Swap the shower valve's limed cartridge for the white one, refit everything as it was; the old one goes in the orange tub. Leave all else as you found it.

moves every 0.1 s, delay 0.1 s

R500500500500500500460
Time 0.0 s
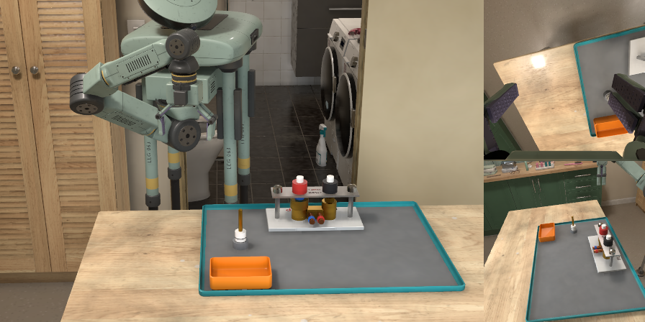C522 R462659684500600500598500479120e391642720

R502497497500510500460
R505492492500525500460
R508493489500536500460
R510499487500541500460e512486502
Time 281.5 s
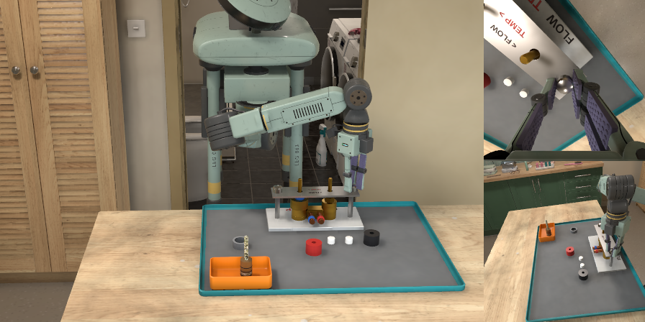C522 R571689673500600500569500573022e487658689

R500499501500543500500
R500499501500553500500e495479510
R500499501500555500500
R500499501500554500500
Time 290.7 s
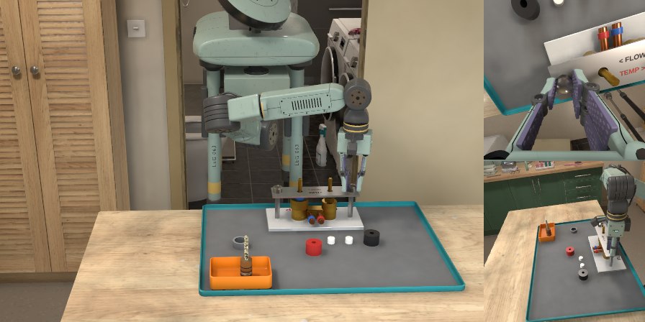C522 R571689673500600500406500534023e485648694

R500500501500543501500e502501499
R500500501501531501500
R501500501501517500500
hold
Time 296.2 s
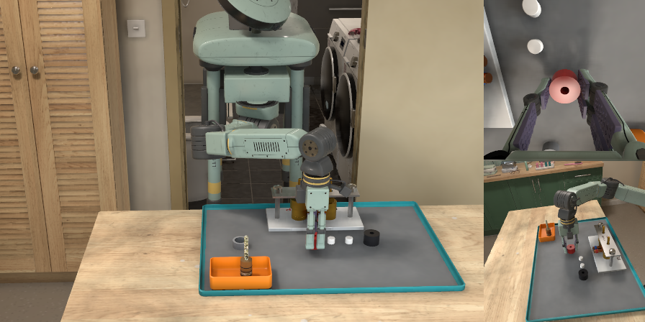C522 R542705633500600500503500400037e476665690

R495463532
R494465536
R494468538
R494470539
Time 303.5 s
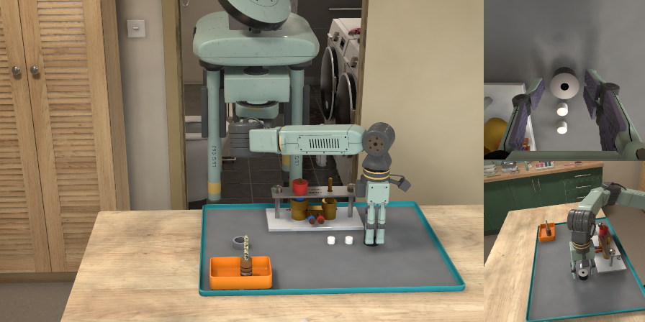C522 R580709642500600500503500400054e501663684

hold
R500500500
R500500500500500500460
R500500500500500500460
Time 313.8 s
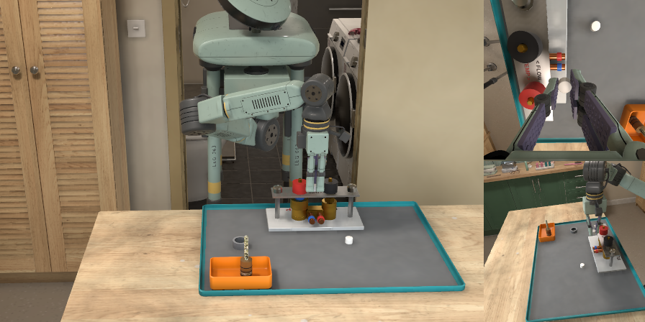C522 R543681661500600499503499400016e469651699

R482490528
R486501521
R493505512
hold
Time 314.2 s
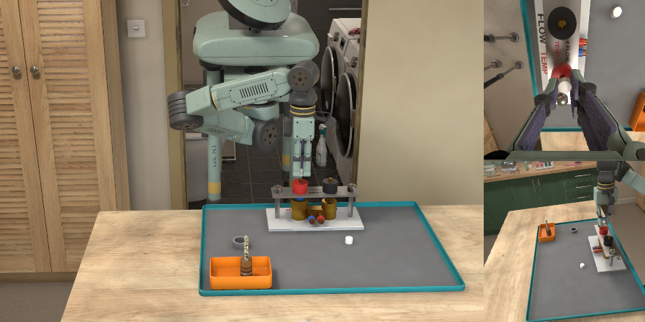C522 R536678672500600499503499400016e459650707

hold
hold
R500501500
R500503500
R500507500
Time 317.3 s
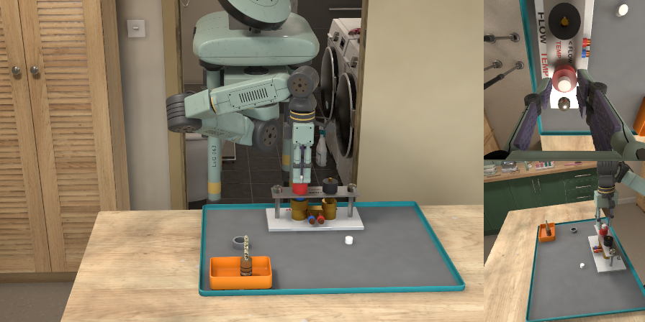C522 R537679672500600500503500400035e459651706

R500492500
hold
hold
R500501500500500500471
hold
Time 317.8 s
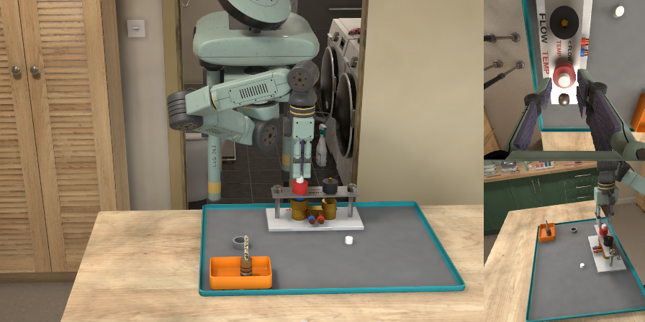C522 R537677672500600500503500400035e460650706

R500500500
hold
hold
hold
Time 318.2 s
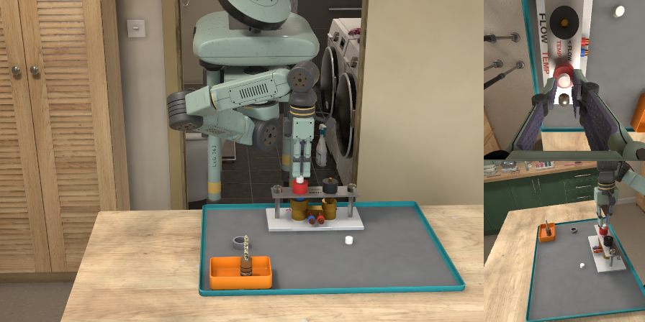C522 R537677672500600500503500400017e460650706

hold
hold
R500501500
R500504500
R500508500
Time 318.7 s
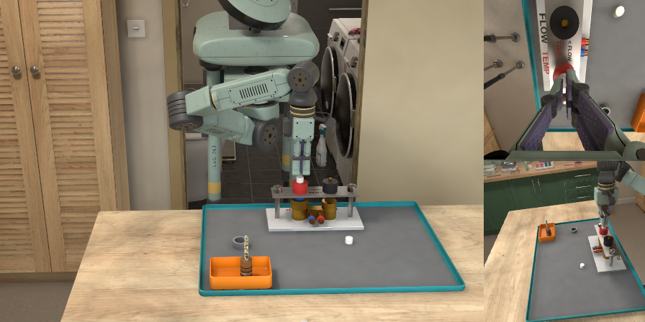C522 R537678672500600499503499400003e460650706

R500510500
R500510500
R500512500
R500516499
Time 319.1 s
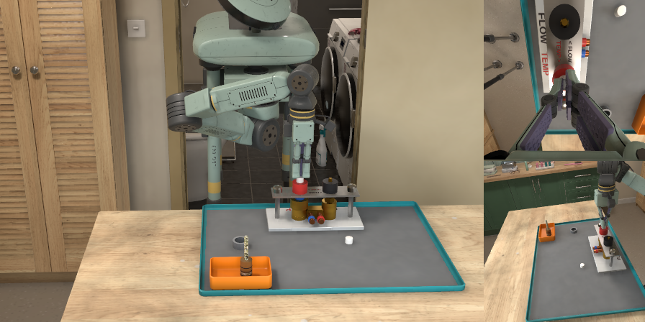C522 R537680672500600499503499400003e459651706

R500517499
R500516499
R500511499
R500505499
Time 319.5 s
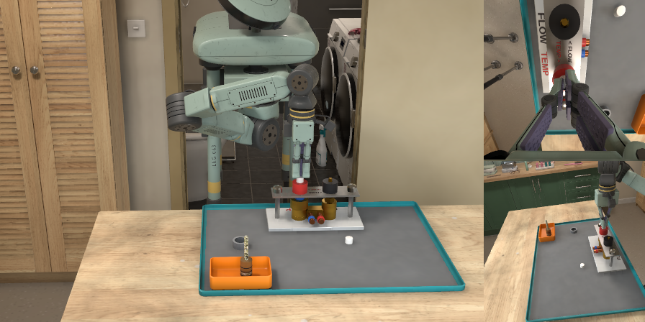C522 R537680672500600498503498400002e459651706

R500500499
R500495499501500500535
R500494500
hold
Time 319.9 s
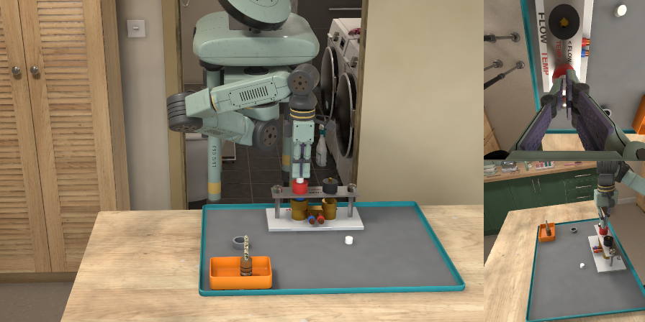C522 R537679672500600500503500400005e460650706

hold
hold
hold
hold
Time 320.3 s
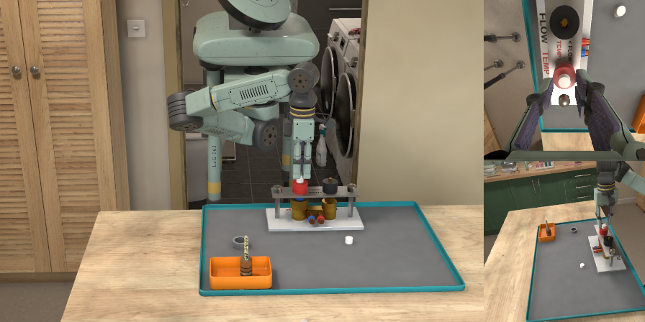C522 R537678672500600500503500400035e460650706

hold
R507495492
R516492484
R524499477
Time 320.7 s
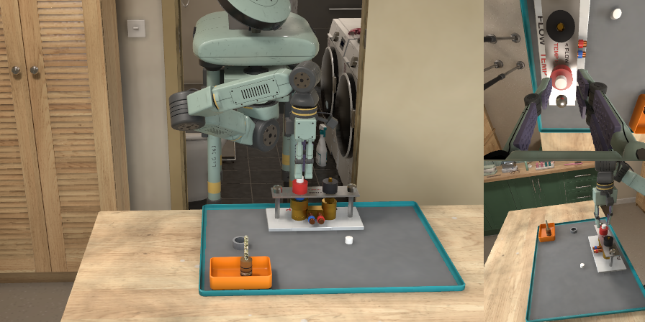C522 R539676670500600500503500400036e461649705

R529510472
R531517470
R531521470
R529524472
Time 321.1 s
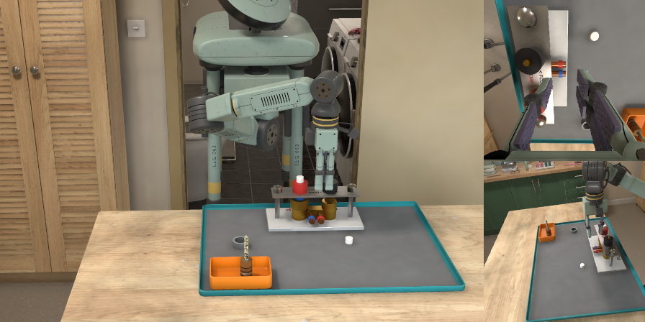C522 R553682656500600501503501400036e477650695

R527527473
R525531475
R522534478
R516533485
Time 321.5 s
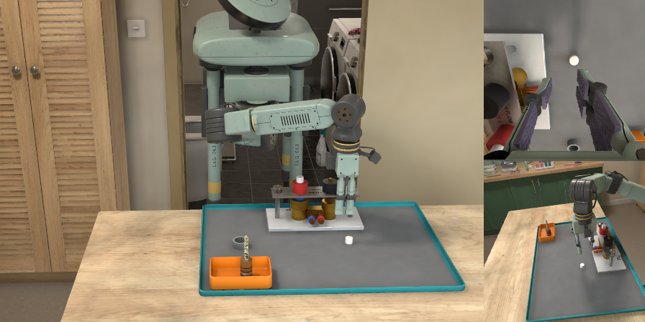C522 R563693646500600501503501400036e486655690

R509527492
R503516497
hold
hold
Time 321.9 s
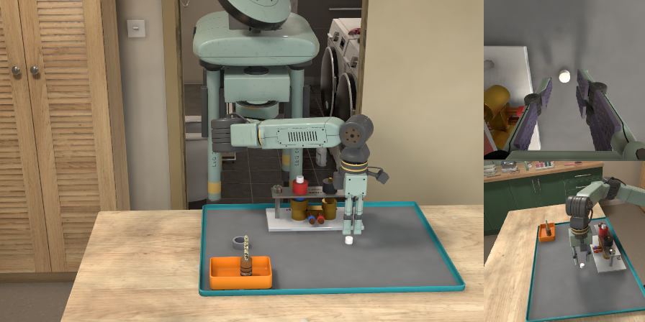C522 R566703643500600500503500400036e490660687

R500500500
R500502500
R500511500
R499521500500500500489
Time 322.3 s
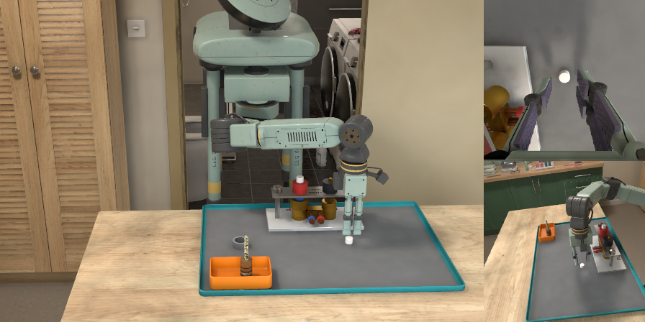C522 R566705643500600500503500400036e489661687

R499521500
R500515500
R500507500
hold
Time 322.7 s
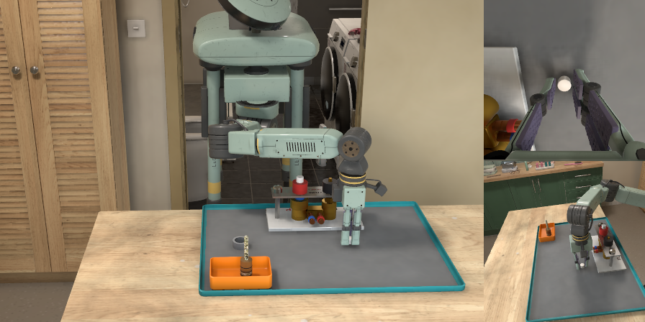C522 R566711643500600500503500400024e488664686

hold
R500500500500500500475
hold
hold
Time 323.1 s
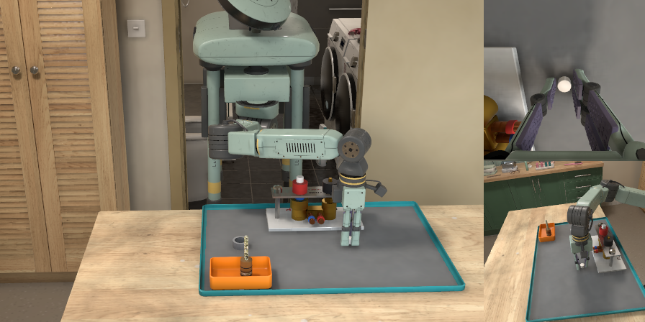C522 R566712643500600500503500400019e488664686

hold
hold
hold
hold
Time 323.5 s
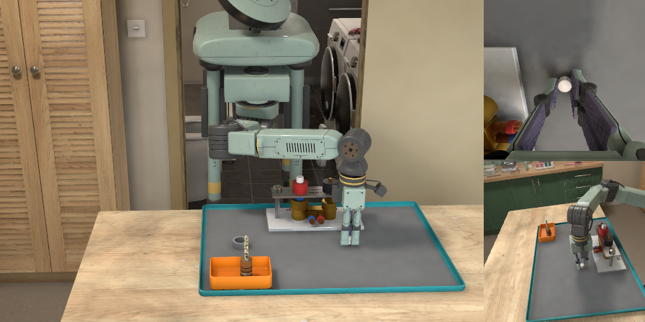C522 R566712643500600500503500400017e488664686

hold
hold
hold
R499484503
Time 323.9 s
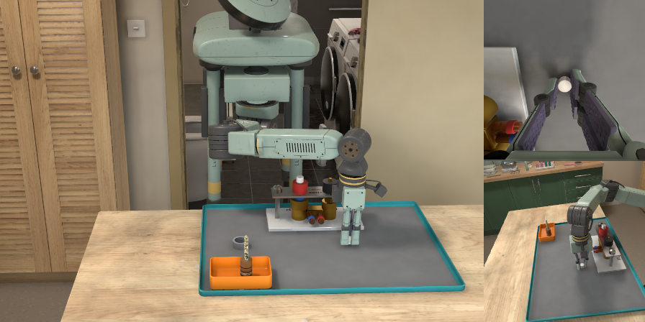C522 R566712643500600500503500400017e488664686

R498467507
R495457514
R493454522
R491454529
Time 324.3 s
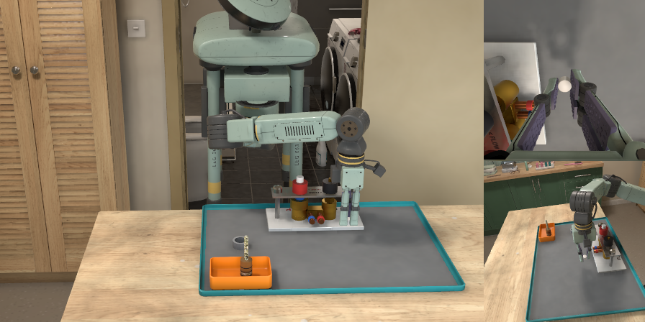C522 R564697647500600500503500400017e487658688

R489458533
R488464536
R487470539
R488484537
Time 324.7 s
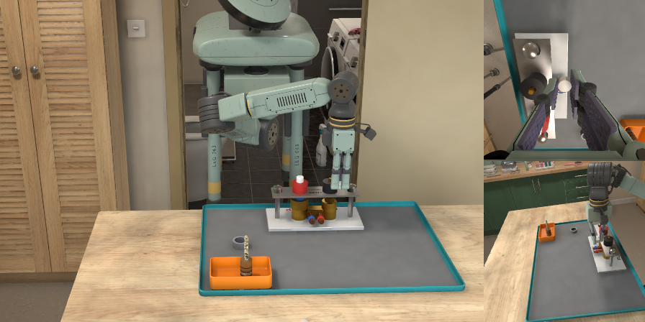C522 R559678664500600499503499400017e480647697

R491499530
R495504516
hold
hold
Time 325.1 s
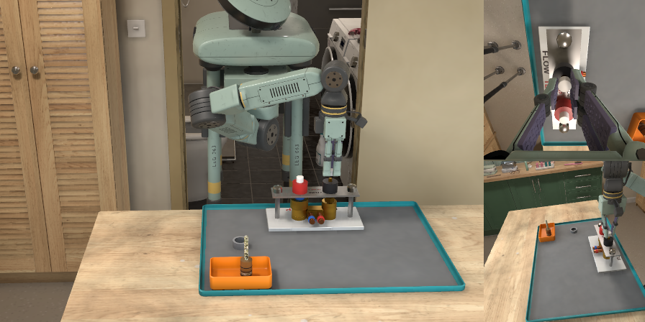C522 R556677673500600500503500400017e475646699

hold
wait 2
R499502501
R499503501
R500506500
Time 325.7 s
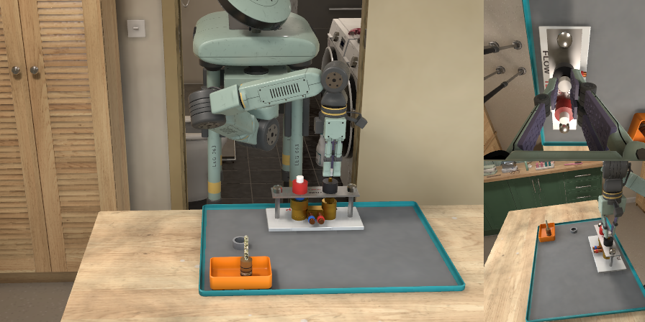C522 R556678673500600500503500400017e475646699

R500509500
R500510500
R500509500
R500509500e498508497
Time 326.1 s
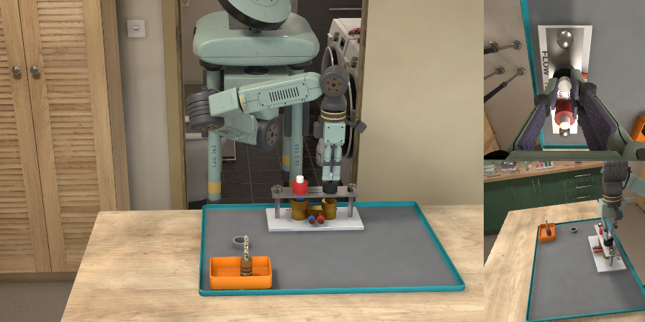C522 R556682673500600500503500400017e474648698

R500510500
R500512500
R500513500
hold
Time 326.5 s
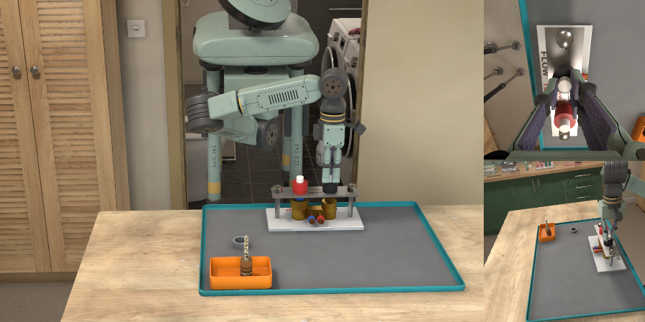C522 R556682673500600499503499400016e474649698

hold
R500509500
R500505500
R500504500
hold
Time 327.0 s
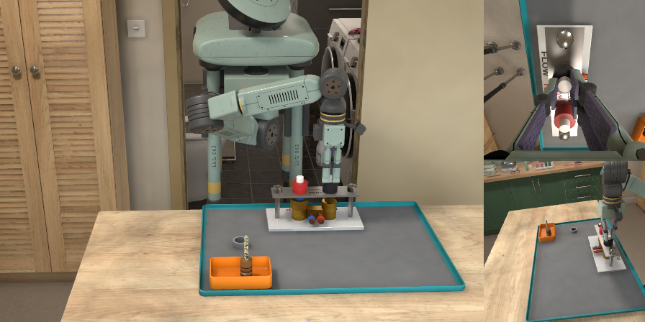C522 R556682673500600500503500400016e474649698

hold
R500501500
R500499500
R500498500
hold
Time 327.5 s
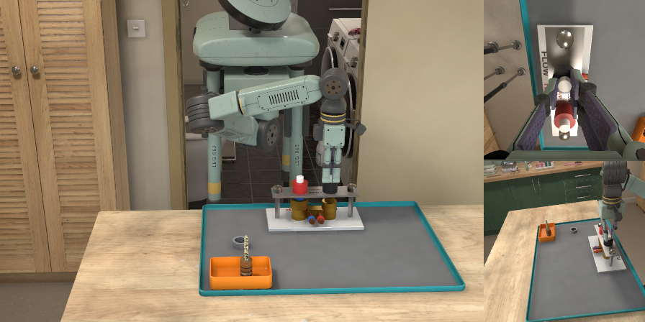C522 R556682673500600500503500400016e474649698

hold
R500498501499500500519
hold
hold
hold
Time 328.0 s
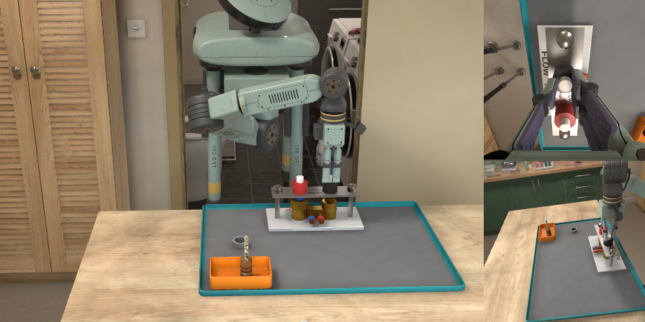C522 R556682673500600500503500400027e474649698

hold
hold
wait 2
R500484501
R500466503500500500540
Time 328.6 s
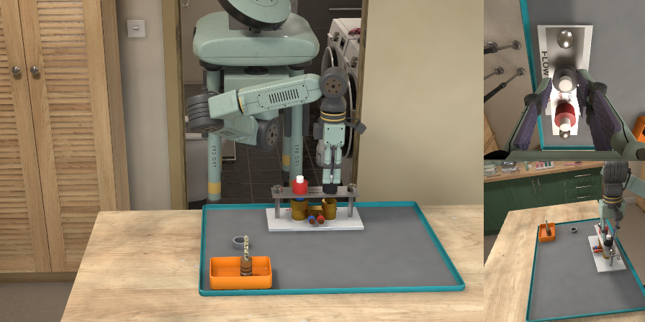C522 R556682673500600500503500400036e474649698

R500455510500500500540
R499455518500500500540
R499468526500500500538
R499482529
